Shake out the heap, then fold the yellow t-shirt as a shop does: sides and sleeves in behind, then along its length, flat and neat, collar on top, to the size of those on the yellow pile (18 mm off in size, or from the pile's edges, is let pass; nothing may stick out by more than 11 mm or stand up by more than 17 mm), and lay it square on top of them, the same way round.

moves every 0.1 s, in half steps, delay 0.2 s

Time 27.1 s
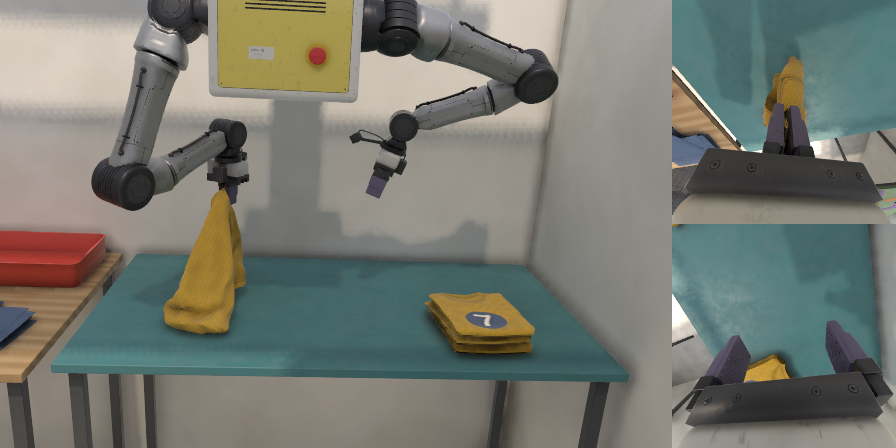C517 R530593635466594504512500599094e620515624 L435603635501600503593501463005e394581569

L495440557507488496500e391476640
L489434551503490498500e370448664
L490428541502490499500e385428664
L490424537500488500500e411418650
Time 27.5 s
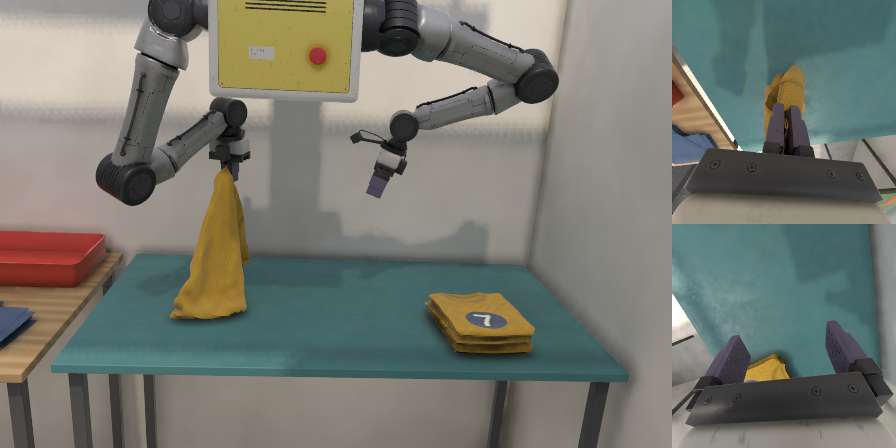C517 R530593635466594504512500599094e620515624 L434590647502600509596500472005e377576596

L490422537497488499500e437416635
L492418540497488499500e454414620
L492418540499488498500e468416604
L492416540499488498500e475416590
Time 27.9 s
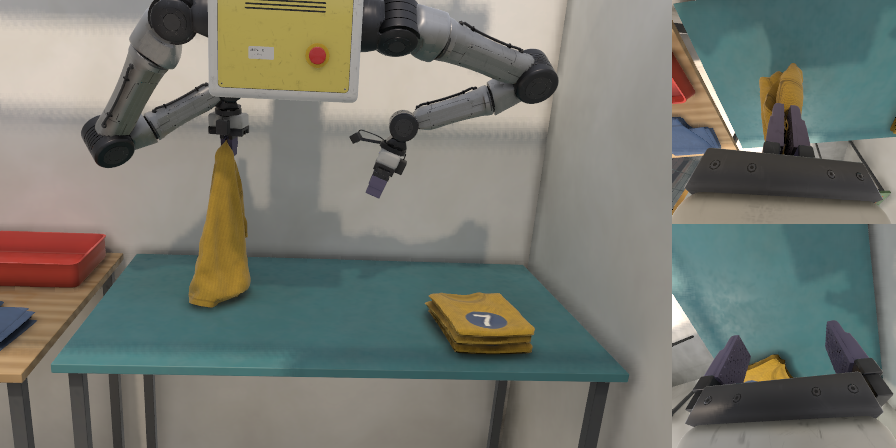C517 R530593635466594504512500599094e620515624 L432574655501600509598501479005e363559625

L491420539497488499500e481422577
L493444528498492501500e490446548
Le497478518
hold
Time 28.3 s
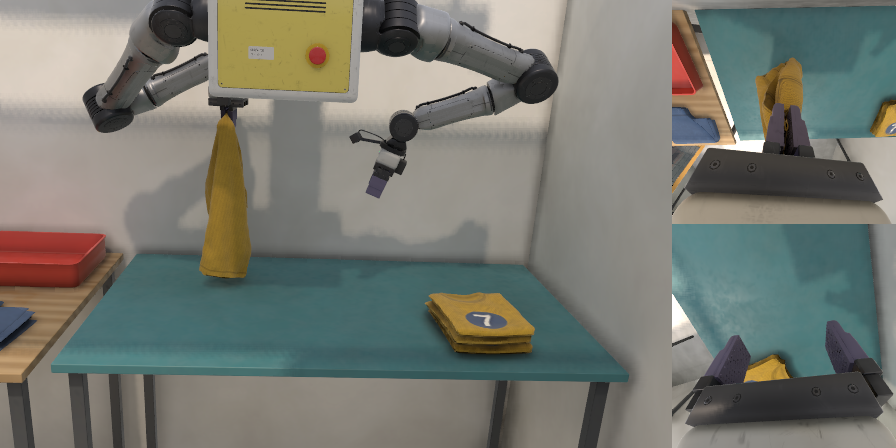C517 R530593635466594504512500599094e620515624 L430556664500600509599501488005e359544641

hold
L501500502
hold
hold
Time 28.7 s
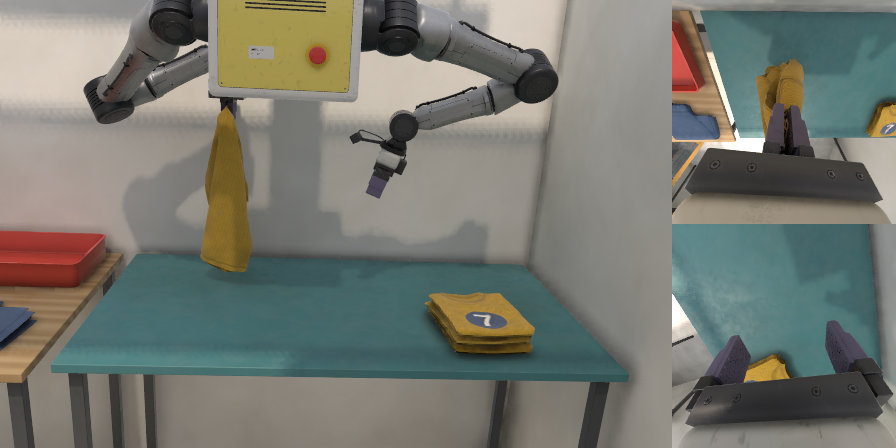C517 R530593635466594504512500599094e619515624 L431556664500600508599501488005e359543641

R500498500 L500498500
R500492500e500492500 L500490500e498490501
R500478500e500478500 L500478500e497476499
R500464500e500464500 L500464500e499462498
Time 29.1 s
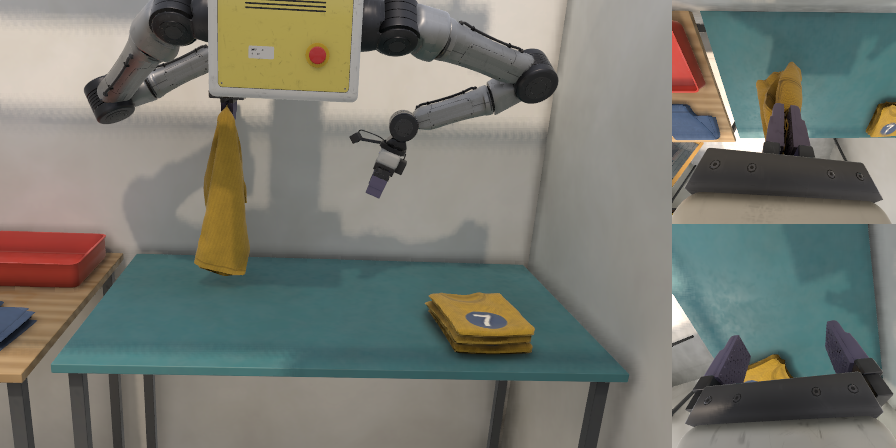C517 R530592635466594504512500599094e620515624 L431555664500600508599501488005e359543641

R500452500e500454500 L500452500e500454500
R500444500e502448499 L500442500e500450504
R501442502e503448498 L500442500e501450506
R500450500e502454499 L500450500e499454503
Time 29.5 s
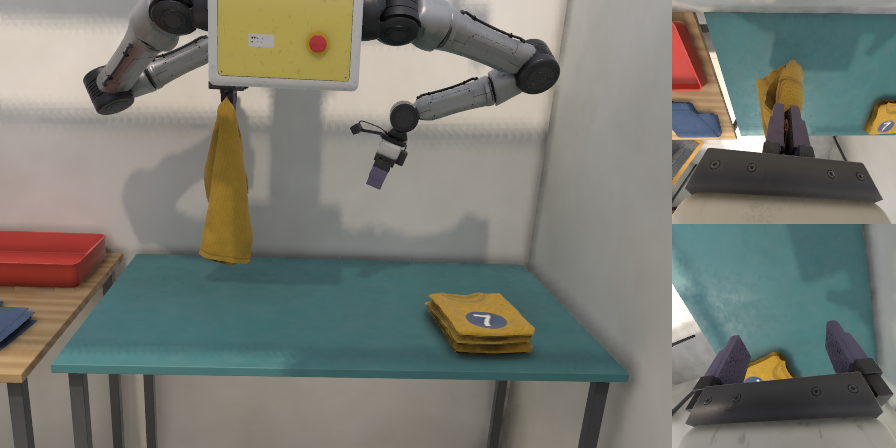C517 R530584635466594504512500599094e620505624 L431547664500600509599501488005e359533642

R500458500e500458500 L500458500e499458498
R497458499e498458501 L500456500e499456498
R500454500e500456500 L500454500e500456500
R500456500e500456500 L500456500e499456498
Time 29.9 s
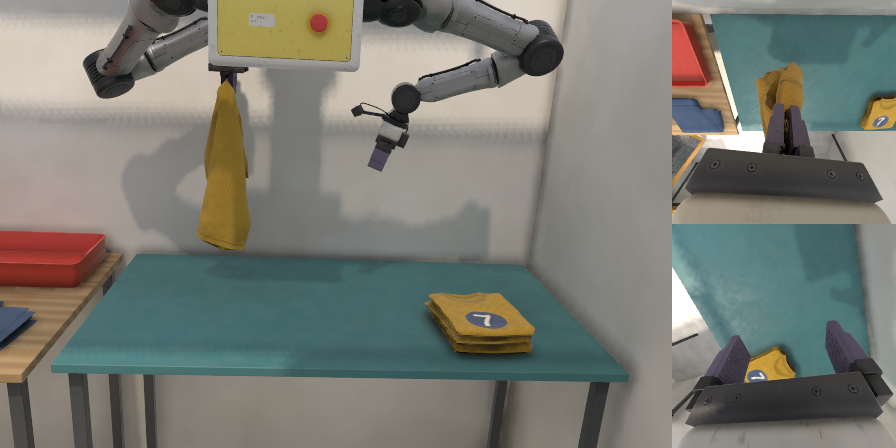C517 R530572635466594504512500599094e620496624 L431535664500600509599501488005e359524642

R500458500e500456500 L500458500e499456498
R498462501e498458504 L500462500e497456495
R500472500e498466504 L500472500e496464493
R500488500 L500488500
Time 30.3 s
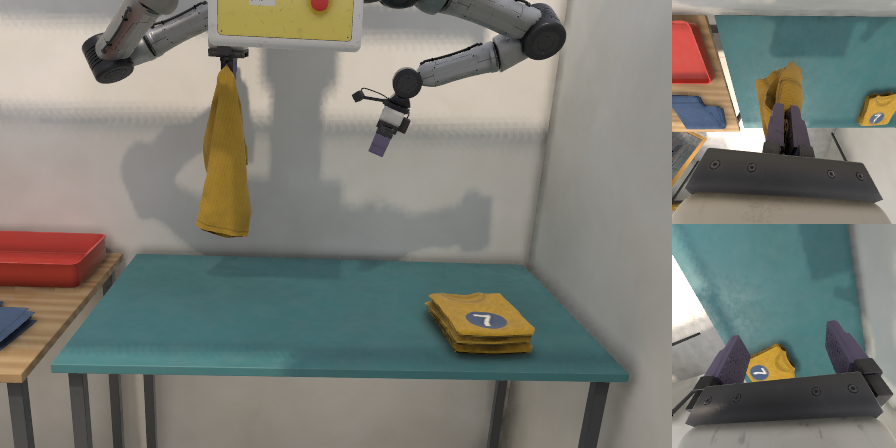C517 R530563635466594504512500599094e620486624 L431526664500600509599501488005e359514642

hold
hold
hold
hold
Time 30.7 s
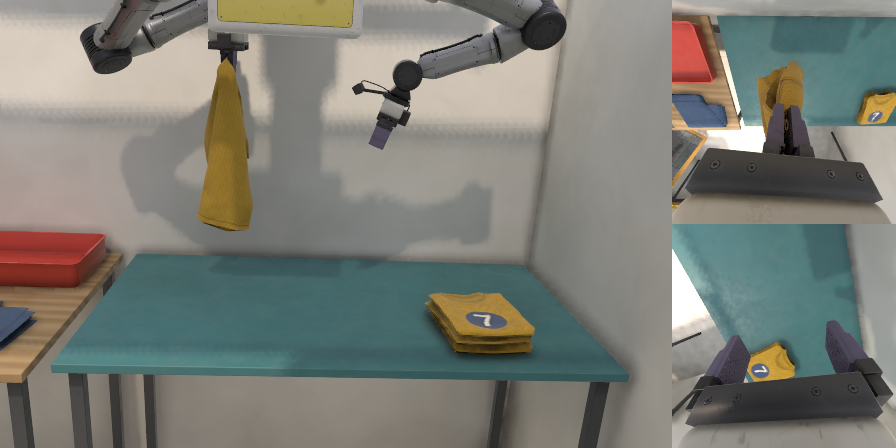C517 R530562635466594504512500599094e619484624 L431525664500600508599501488005e359512641

hold
hold
hold
hold
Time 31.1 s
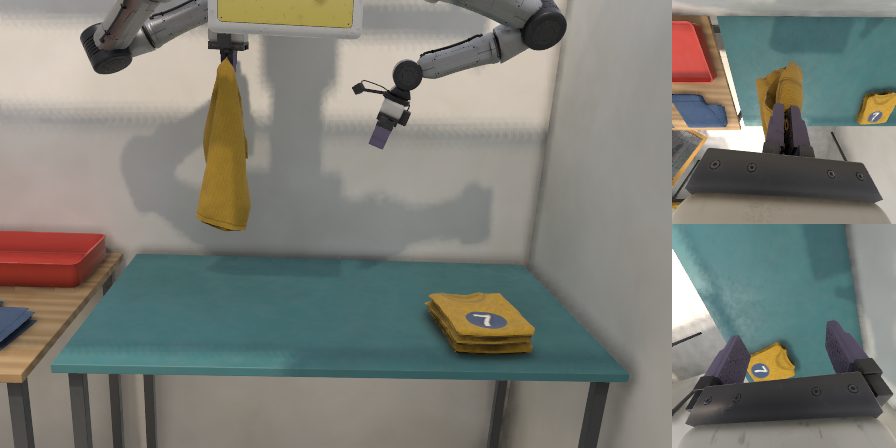C517 R530562635466594504512500599094e619484624 L431525664500600509599501488005e359512641

hold
hold
hold
hold
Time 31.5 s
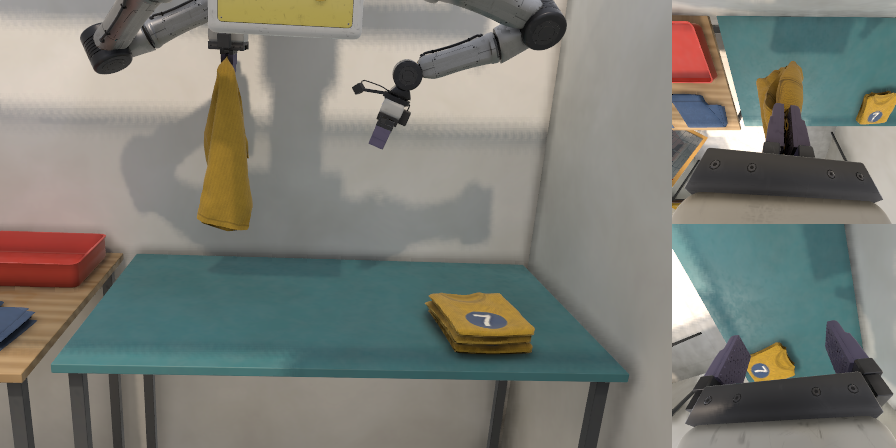C517 R530562635466594504512500599094e619484624 L431525664500600509599501488005e359512641

hold
hold
hold
hold
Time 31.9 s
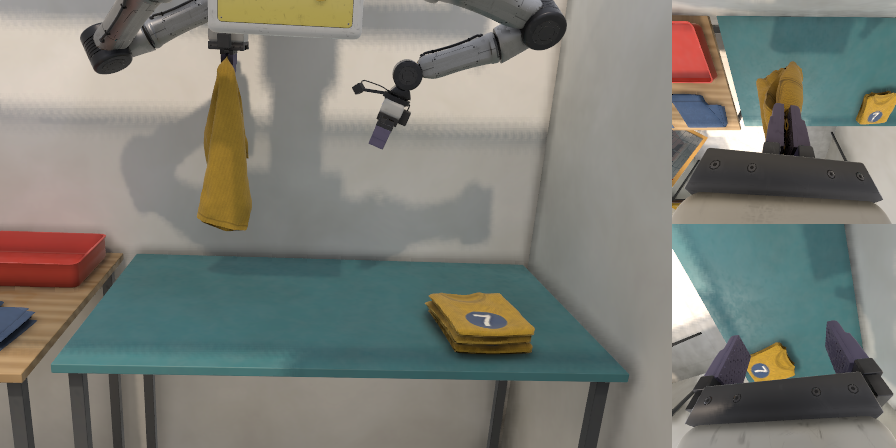C517 R530562635466594504512500599094e619484624 L431525664500600509599501488005e359512641

hold
hold
hold
hold
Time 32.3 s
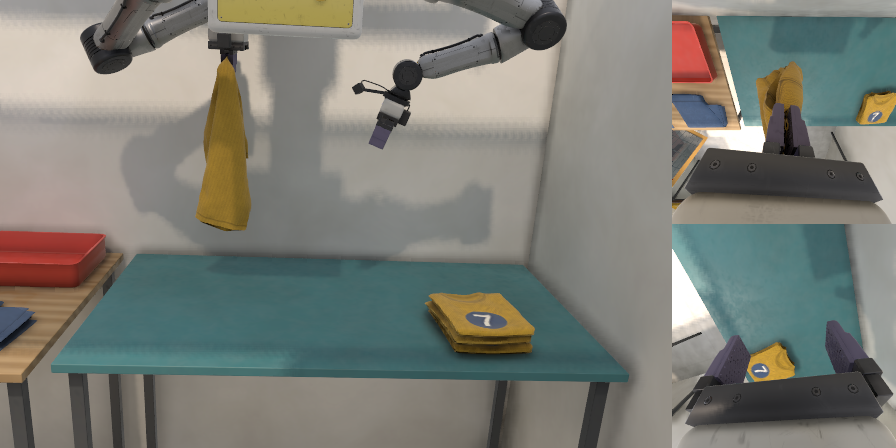C517 R530562635466594504512500599094e619484624 L431525664500600509599501488005e359512641

hold
hold
hold
hold
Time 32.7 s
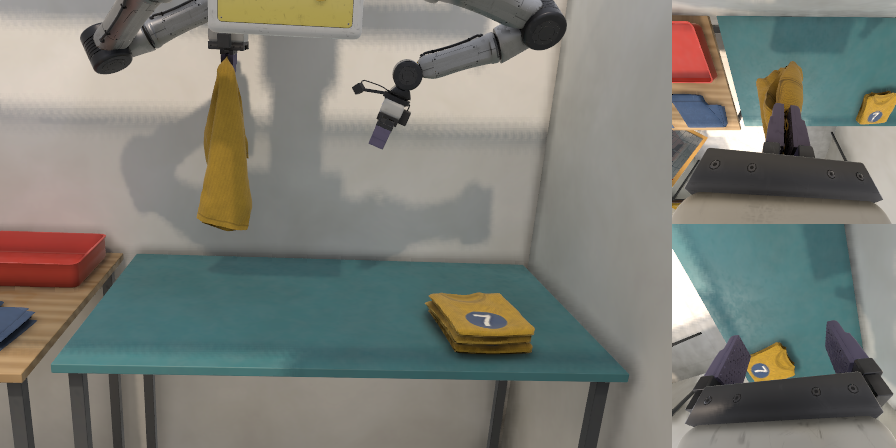C517 R530562635466594504512500599094e619484624 L431525664500600509599501488005e359512641

R509502499 L516506495500512500500e505492511
R517504501499498498500 L533512489498526501500e511484526
R522506501500496496500 L541516487498532501500e515480533
R518506503 L541516487498532501500e516480534
R516506500499498498500 L538516486497530502500e519480535
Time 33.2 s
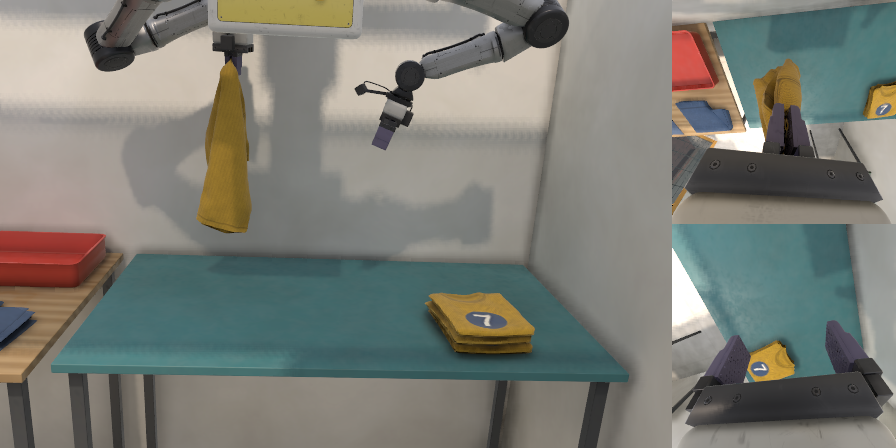C517 R533563635468595504510500599094e620482623 L436527663501600508596501474005e361510645

R519506500501498497500 L540516485496532500500e521480534
R520506502501498497500 L540516485497532499500e524478535
R519508500499498498500 L540516485498532501500e526478535
R520506502499498498500 L539516488498532501500e530476538
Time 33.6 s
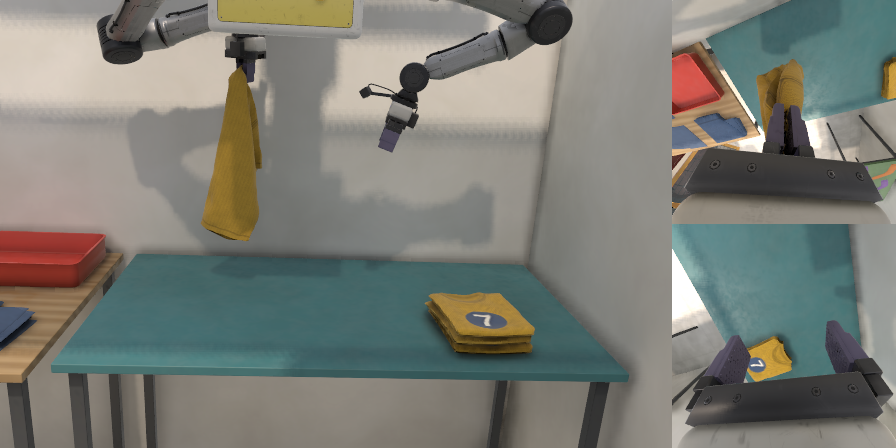C517 R537564635469595503509500600094e622481620 L445531659502600506588501452005e365505653

R519506500501496497500 L539516488497532502500e530476538
R519506500500496496500 L538516486497530502500e533488531
R518506503 L540514485497530502500
R520508502501498497500 L540516485498532501500
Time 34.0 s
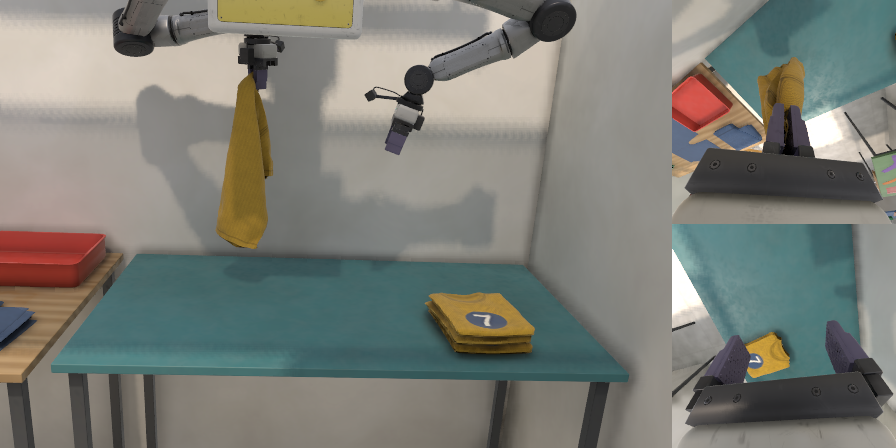C517 R541565635471596502506500600094e622479618 L453534657501600504575502433005e372501660

R519506500501498497500 L539516488498532501500
R519506500501496497500 L539516488497532499500
R518506503 L539516488497530502500
R517506501499498498500 L540516485497532502500
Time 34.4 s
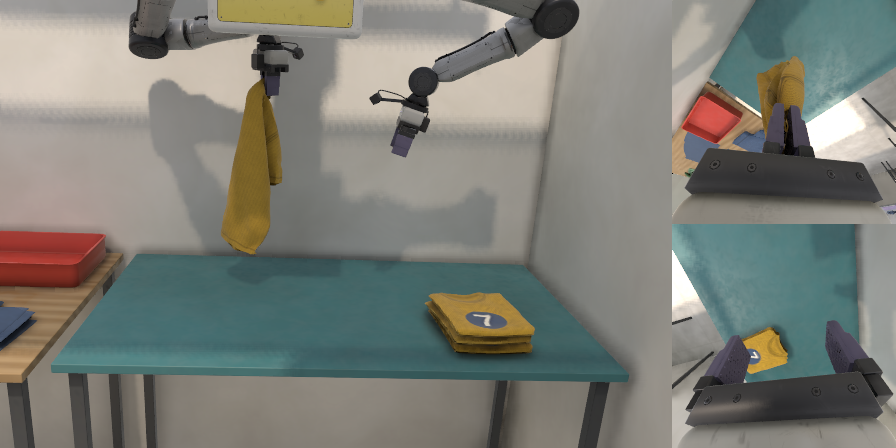C517 R545567636473596502504499600094e623477617 L463538653501600501555501416005e381503664

R519506500498498497500 L539516483498532501500
R520506497500496496500 L538514474500530500500
R519506493501494497500 L538516463500530500500
R520506490501494497500 L538516455500530500500
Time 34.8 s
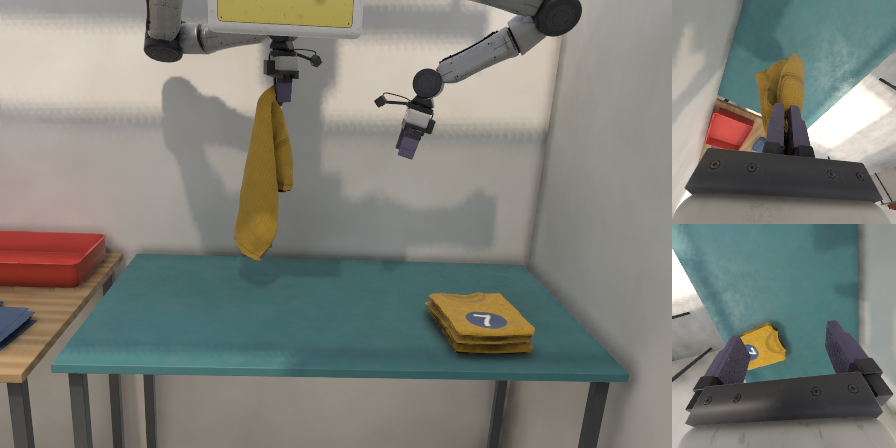C517 R549568636475597501502500600094e624476615 L471542649500600501534500406005e390505667

R518506491500494496500 L537518454500530500500
R519506493500494496500 L537518454500530500500
R519506493501494497500 L538516455498528501500
R520506490501494497500 L538516455500528500500
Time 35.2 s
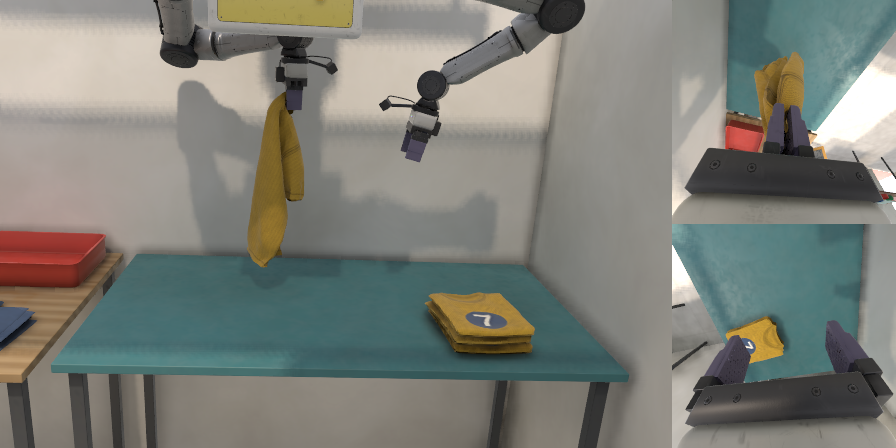C517 R553569634477597500498500600094e625475613 L478545640500600501515501401005e401508668

R518506491501494497500 L538516455500530500500
R518506491499494498500 L537518454500530500500
R519506493499494498500 L538516455499530498500
R519506493501494497500 L538516455499530498500
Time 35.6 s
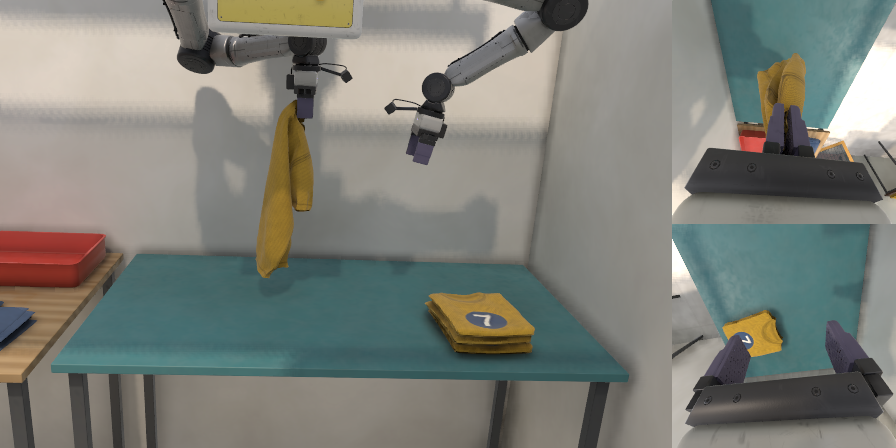C517 R557571632479598499493500600094e625473610 L486549631500600501494501400005e414511667

R518506491501494497500 L537516456500528500500
R518506491500494496500 L538516455500528500500
R518506491500496496500 L538518455500530500500
R519506493501494497500 L537518454500530500500
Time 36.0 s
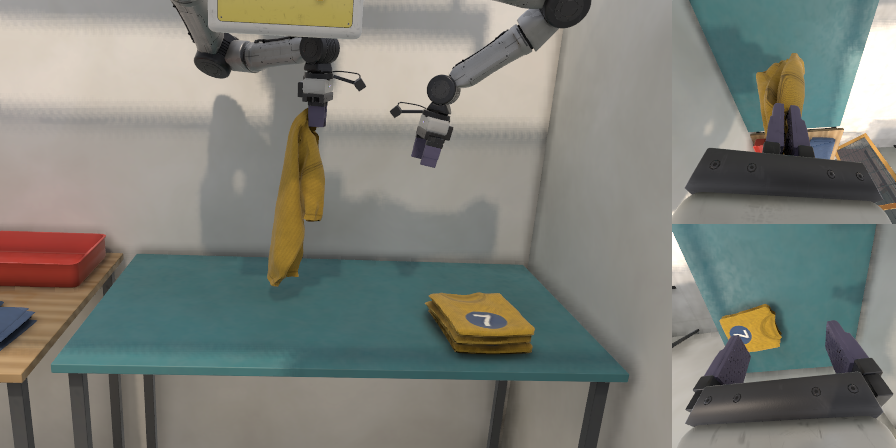C517 R561572630481598498489500599094e626472608 L494552621501600500473500404005e426513666

R520506490501494497500 L536518452500528500500
R516506492 L527520444500526500500
R510506494500496500500 L518524437500524500500e544526468
R507508493 L512526432500522500500e540532462
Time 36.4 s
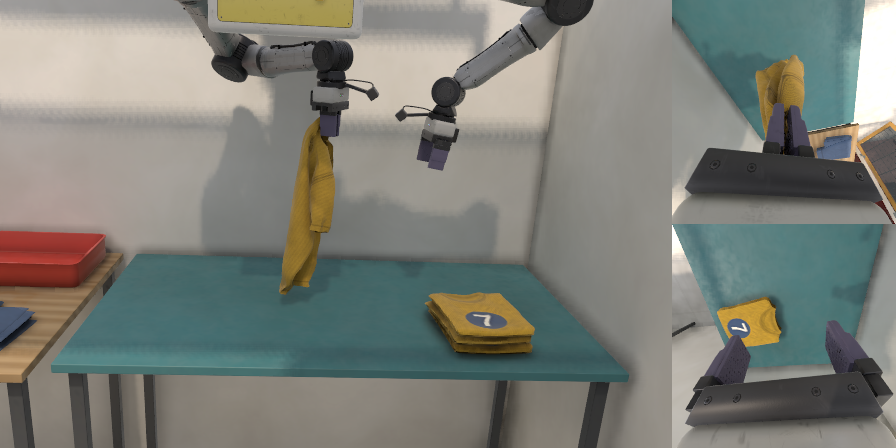C517 R565573629483599498485500599094e626471607 L501557611501600500454501411005e438515662

R506508491500498500500 L511526430500522500500
R507508493500496500500 L511526430500522500500
R507506493 L511524434500522500500e535526457
R506504494 L507514458e518524468
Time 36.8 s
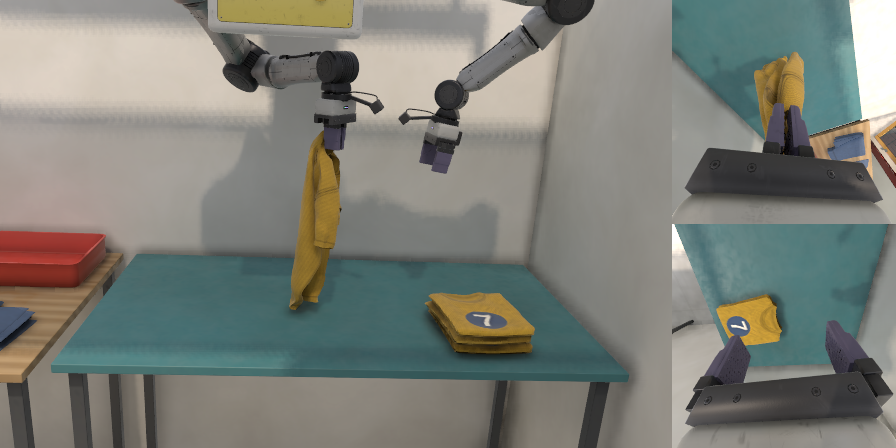C517 R566575627483598497483500599094e626471606 L504562596501600500440501420005e446521654

L502506485
hold
hold
L500498500
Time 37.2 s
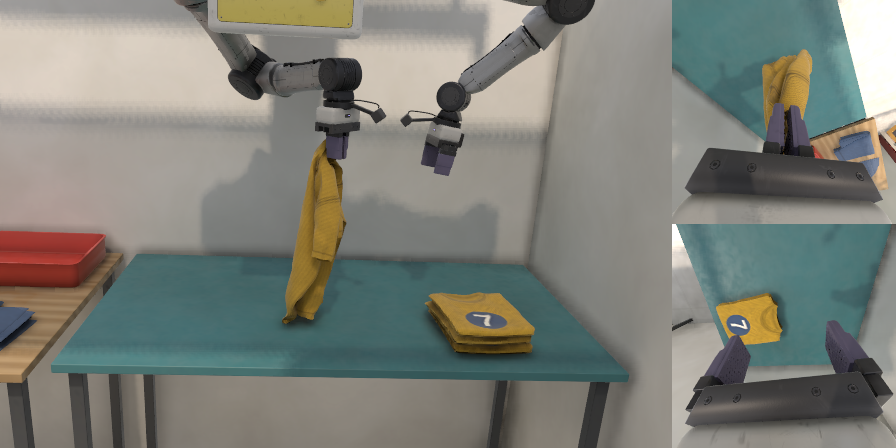C517 R567575626483598497482500598094e626470606 L505564591501600500435501424005e449524650

hold
L500498500500502500500
L500500500
hold
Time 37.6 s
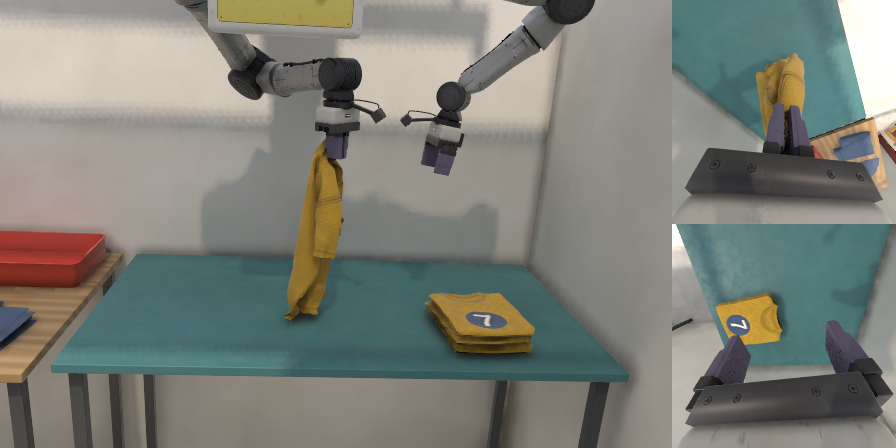C517 R567575627483598497482500598094e626470606 L505564591501600500435501424005e449524650

L500500500
hold
hold
hold
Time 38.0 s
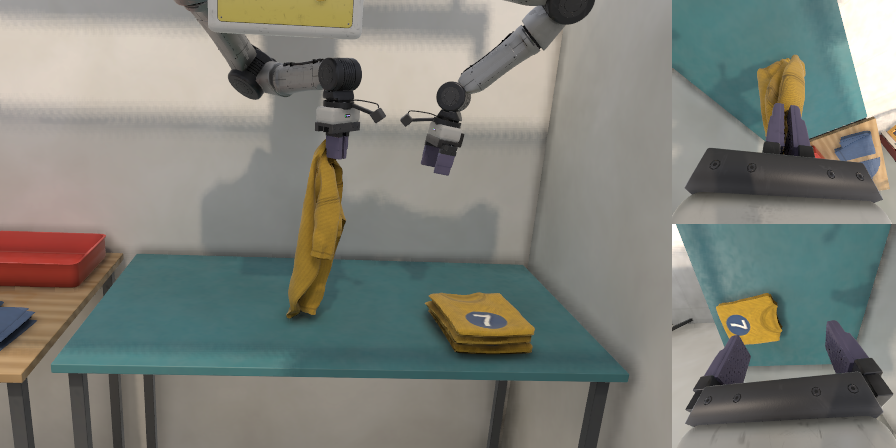C517 R567575627483598497482500598094e626470606 L505564591501600500435501424005e449524650

hold
hold
hold
hold
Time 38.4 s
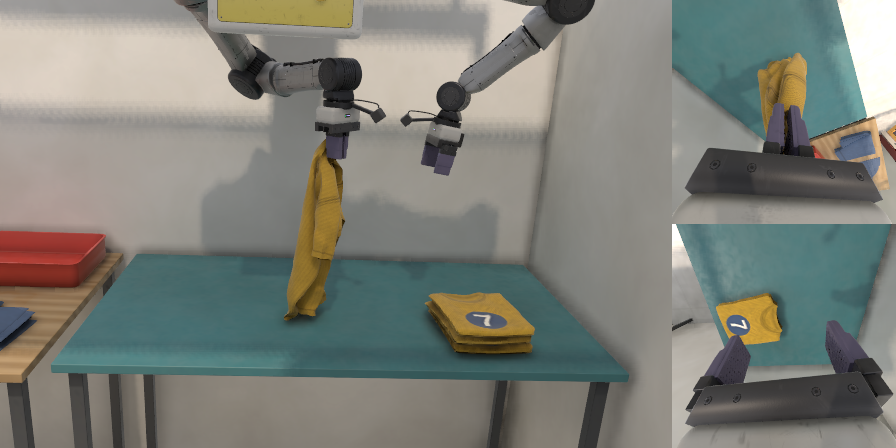C517 R567575627483598497482500598094e626470606 L505564591501600500435501424005e449524650

hold
hold
hold
hold
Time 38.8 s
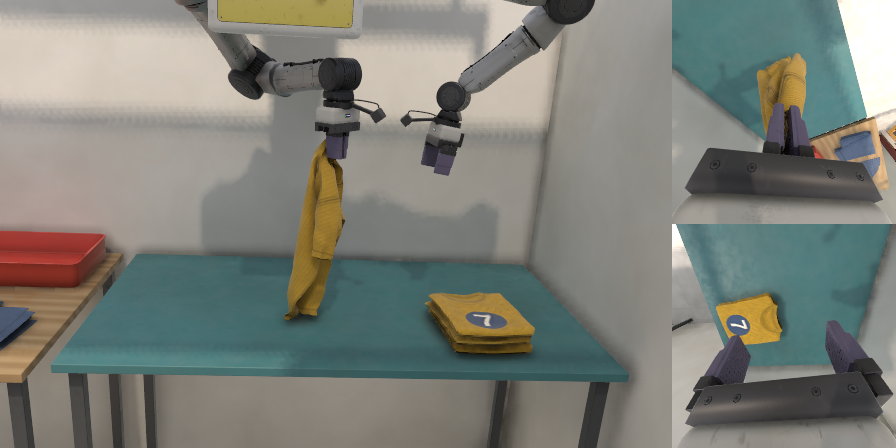C517 R567575627483598497482500598094e626470606 L505564591501600500435501424005e449524650

hold
hold
hold
hold
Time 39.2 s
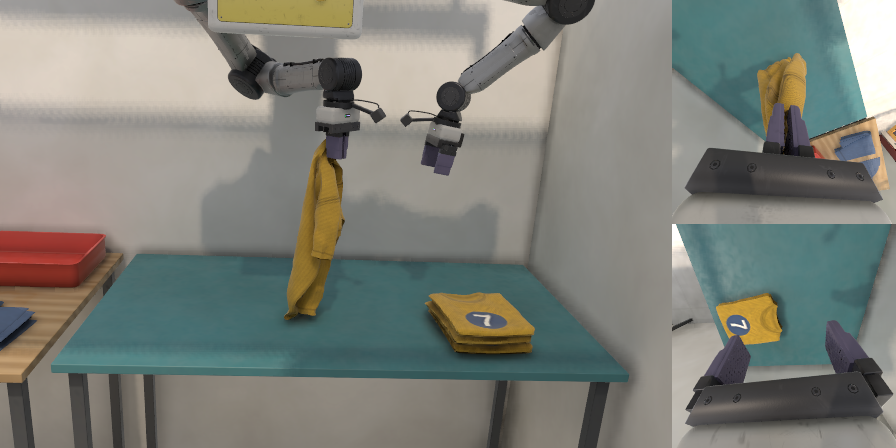C517 R567575627483598497482500598094e626470606 L505564591501600500435501424005e449524650

hold
hold
hold
hold
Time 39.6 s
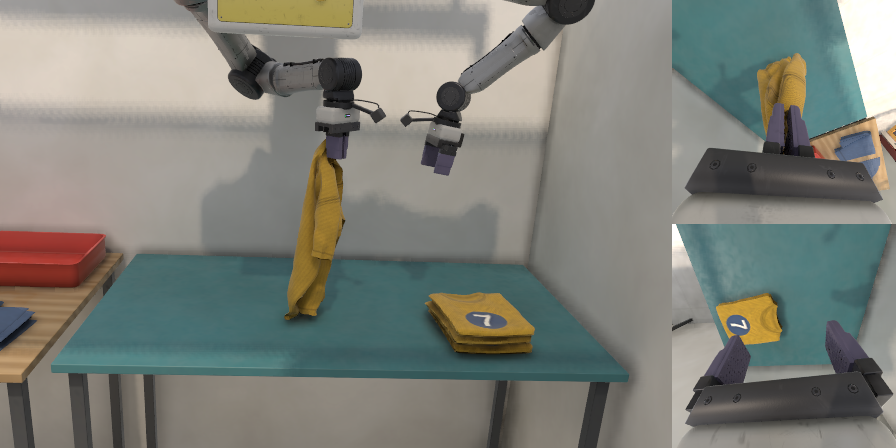C517 R567575627483598497482500598094e626470606 L505564591501600500435501424005e449524650

hold
hold
hold
hold
hold
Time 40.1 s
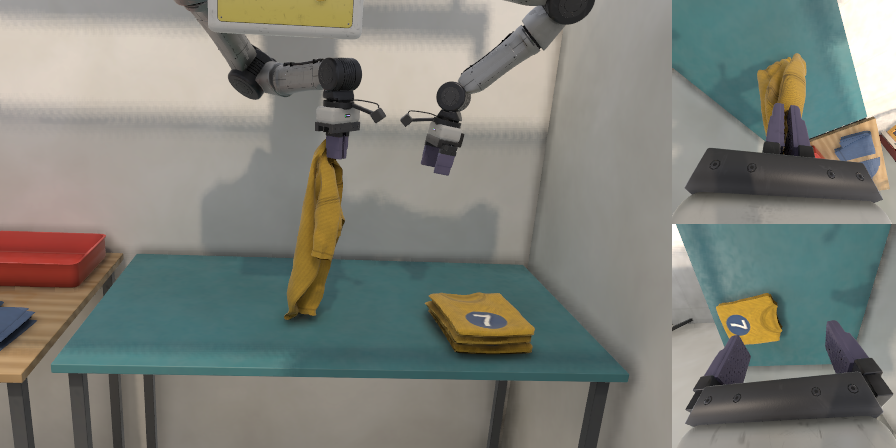C517 R567575627483598497482500598094e626470606 L505564591501600500435501424005e449524650

hold
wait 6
L497502502
L486518511497500499500
L472534524496500498500
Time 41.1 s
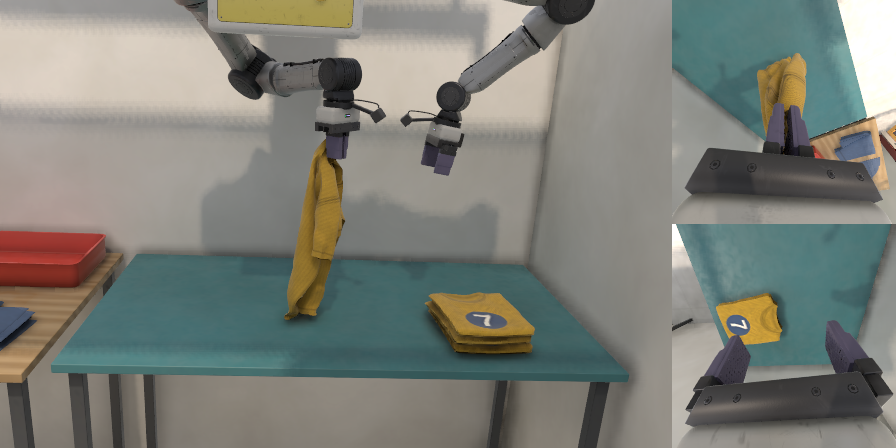C517 R567575626483598497482500598094e626470606 L504565591501600500435501424005e448524650

L463542532496500498500
L465542531497500495500
L465542531497500495500
L464542529495500496500
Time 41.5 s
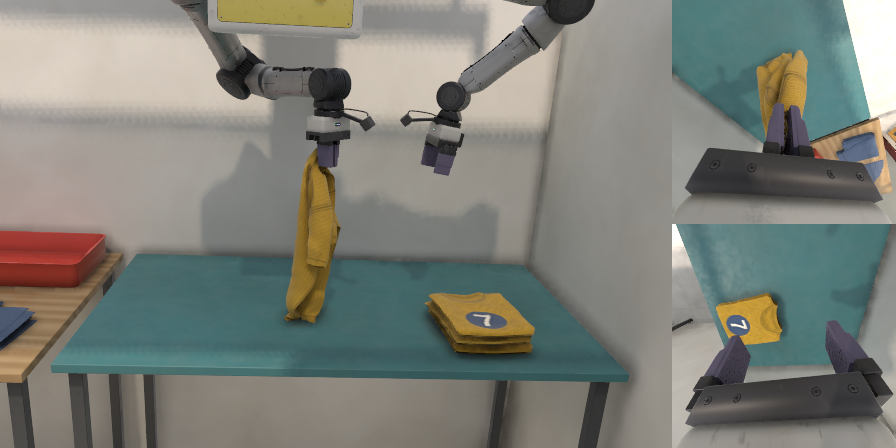C517 R567575627483598497482500598094e626470606 L498572596503600497435500424005e438524654

L465542531495500496500
L465542531495500496500
L462538533
L456534536498500497500
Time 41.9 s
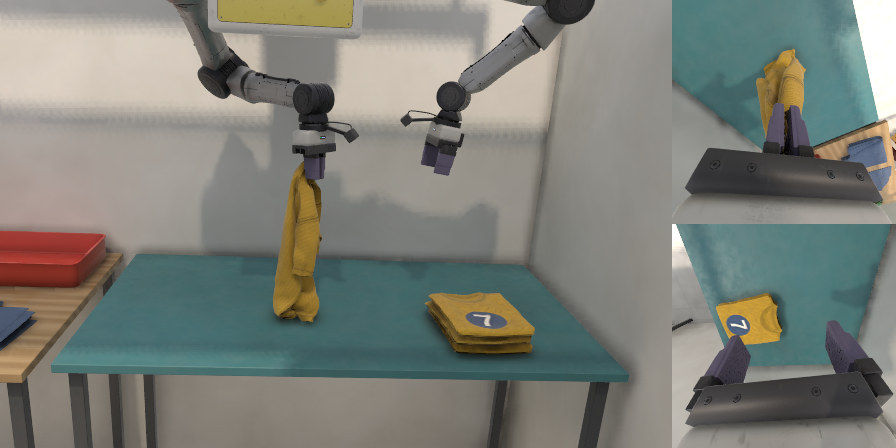C517 R567575627483598497482500598094e626470606 L490583604506600494435499424005e425524657

L456534539498500497500
L456534539
L456534536498500497500
L457534538
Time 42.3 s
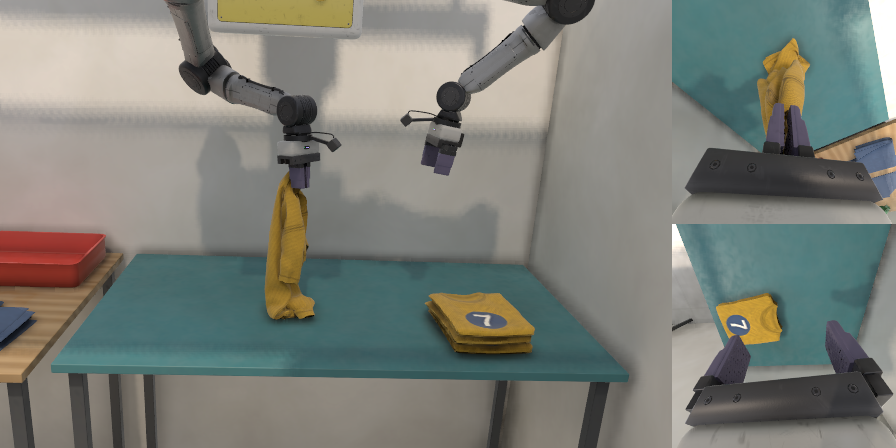C517 R567575627483598497482500598094e626470606 L482589611508599493435500424005e413522659

L456534539496500498500
L457532538e446492496
L455534537499500498500e437500485
L455534537498500497500e442498486
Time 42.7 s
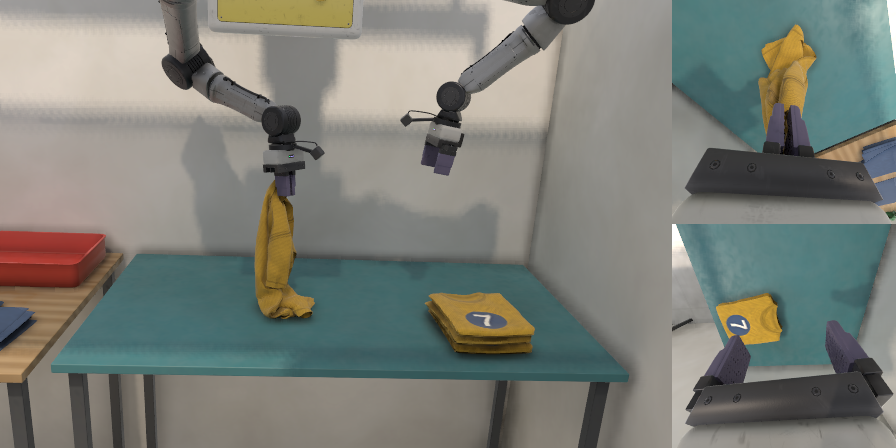C517 R567575627483598497482500598094e626470606 L471597620510599490435499424005e401520659

L456534536
L459532539498500497500
L457534538e452498483
L455534537498500497500e450502476
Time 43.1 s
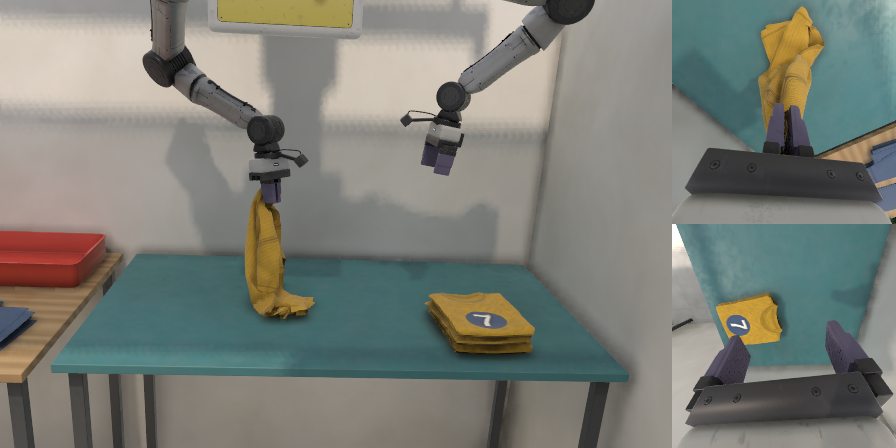C517 R567575627483598497482500598094e626470606 L462604628513599489435500424005e391519657

L455534534e463496485
L457534541498500497500e475488497
L457534541e475492494
L455532537497500499500e468502482
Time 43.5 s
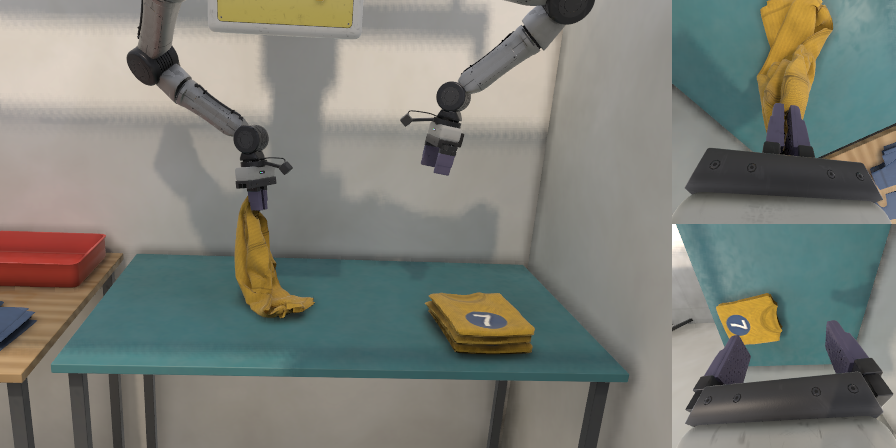C517 R567575627483598497482500598094e626470606 L454611635515598487435500424005e382518654

R500500500 L456532536496500498500e472502482
L457534538498500497500e481496493
L457534541
L455534537499500498500e489498493
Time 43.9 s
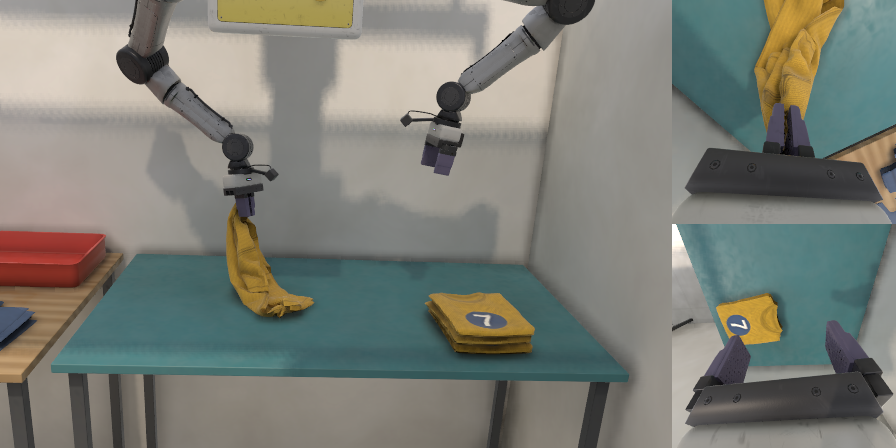C517 R567575627483598497482500598094e626470606 L444619644517597485435500424005e377517652

L456532539498500497500e486504485
L457534538498500497500e491506489
L456534536
L458530535499500498500
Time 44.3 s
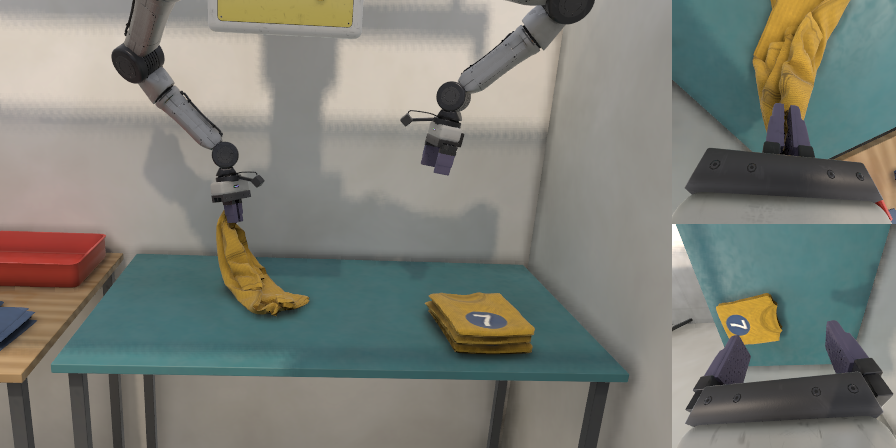C517 R567576627483598497482500598094e626470606 L435625651519597484435500424005e375518650

L472518524
hold
L502502499
hold
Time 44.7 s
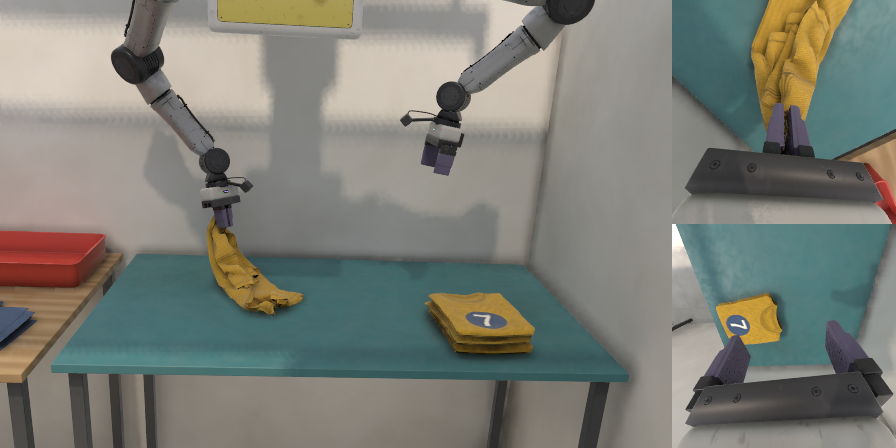C517 R567575627483598497482500598094e626470606 L430629655520597483435500424005e375518650

hold
hold
R500506500 L500504500
R500518500e499518503 L500516500e501516502
R500532500e500534500 L500532500e498532501
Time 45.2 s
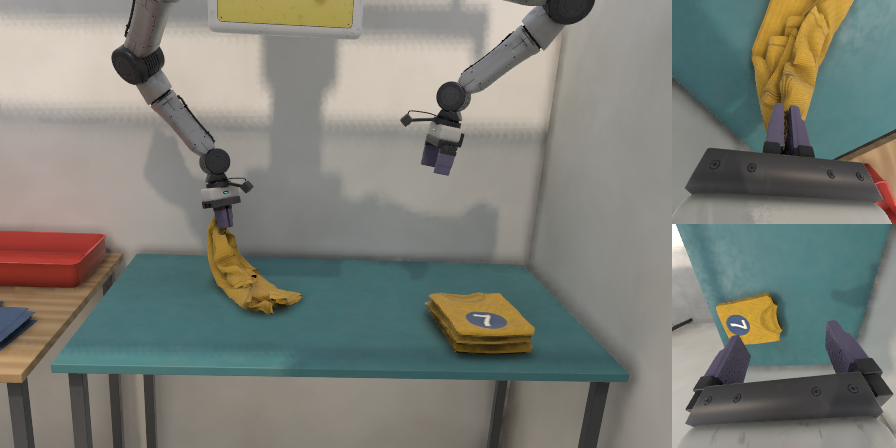C517 R567576627483598497482500598094e626471606 L430630655519597483435500424005e375518650

R500544500e501546502 L500546500e500546500
R499554498e499552506 L498554501e505550497
R498550501e499548506 L500550500e506548499
R499546498e499544503 L500546500e504544500
